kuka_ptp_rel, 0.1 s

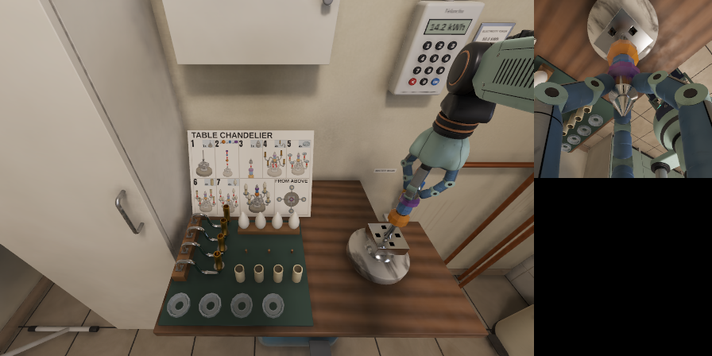R joints 17 4 89 3 77 151, 420 -120 284, 0 0 -100, -98 -21 0, 21, tips 0 -18 146, 16 9 147, -16 9 147. Torso joints 220. Base. Head 0 41. Camera 60 210 636, 75 0 -66, 0 -100 0

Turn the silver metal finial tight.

GRIP(21.5)
SET_thumb({thumb_x 0.0, thumb_y -3.1, thumb_z 0.6})
SET_index({index_x 4.1, index_y 1.6, index_z 1.1})
SET_middle({middle_x -3.6, middle_y 1.7, middle_z 1.2})
